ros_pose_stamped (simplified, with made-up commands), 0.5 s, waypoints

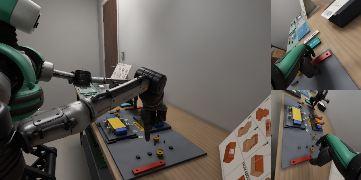R 461 -275 138, 2 0 -100, 60 80 1, 37, tips 15 11 124, 15 82 125, 6 44 74, -10 41 66, -22 39 59. L 635 266 26, -1 0 -100, -3 -100 0, 16, tips 17 -25 106, 17 -69 108, 6 -43 74, -10 -40 66, -22 -40 60. Base. Camera 212 -714 400, 40 89 -23, 91 -41 1
right_pose: {position: {x: 0.4614, y: -0.2753, z: 0.1378}, orientation: {x: 0.318, y: 0.948, z: 0.003, w: 0.007}}
right_gripper: {position: 0.0369}
right_thumb: {thumb_x: 0.0148, thumb_y: 0.0110, thumb_z: 0.1244}
right_index: {index_x: 0.0151, index_y: 0.0821, index_z: 0.1254}
right_middle: {middle_x: 0.0065, middle_y: 0.0437, middle_z: 0.0741}
right_ring: {ring_x: -0.0099, ring_y: 0.0406, ring_z: 0.0658}
right_little: {little_x: -0.0217, little_y: 0.0394, little_z: 0.0594}
left_pose: {position: {x: 0.6354, y: 0.2656, z: 0.0260}, orientation: {x: -1.000, y: 0.013, z: 0.004, w: 0.001}}
left_gripper: {position: 0.0159}
left_thumb: {thumb_x: 0.0169, thumb_y: -0.0253, thumb_z: 0.1065}
left_index: {index_x: 0.0171, index_y: -0.0691, index_z: 0.1075}
left_middle: {middle_x: 0.0057, middle_y: -0.0433, middle_z: 0.0743}
left_ring: {ring_x: -0.0099, ring_y: -0.0403, ring_z: 0.0663}
left_little: {little_x: -0.0216, little_y: -0.0396, little_z: 0.0596}
base: {forward: 0.0000, left: 0.0000, turn_left: 0.000}

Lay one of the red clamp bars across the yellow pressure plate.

right_pose: {position: {x: 0.4642, y: -0.3015, z: 0.1468}, orientation: {x: 0.254, y: 0.967, z: 0.004, w: 0.006}}
right_gripper: {position: 0.0373}
right_thumb: {thumb_x: 0.0148, thumb_y: 0.0108, thumb_z: 0.1244}
right_index: {index_x: 0.0151, index_y: 0.0822, index_z: 0.1254}
right_middle: {middle_x: 0.0061, middle_y: 0.0437, middle_z: 0.0738}
right_ring: {ring_x: -0.0099, ring_y: 0.0406, ring_z: 0.0659}
right_little: {little_x: -0.0215, little_y: 0.0394, little_z: 0.0595}
left_pose: {position: {x: 0.6363, y: 0.2660, z: 0.0239}, orientation: {x: -1.000, y: 0.011, z: -0.002, w: 0.001}}
left_gripper: {position: 0.0165}
left_thumb: {thumb_x: 0.0169, thumb_y: -0.0252, thumb_z: 0.1065}
left_index: {index_x: 0.0170, index_y: -0.0698, index_z: 0.1078}
left_middle: {middle_x: 0.0057, middle_y: -0.0433, middle_z: 0.0744}
left_ring: {ring_x: -0.0100, ring_y: -0.0403, ring_z: 0.0665}
left_little: {little_x: -0.0213, little_y: -0.0396, little_z: 0.0596}
base: {forward: 0.0000, left: 0.0001, turn_left: 0.000}
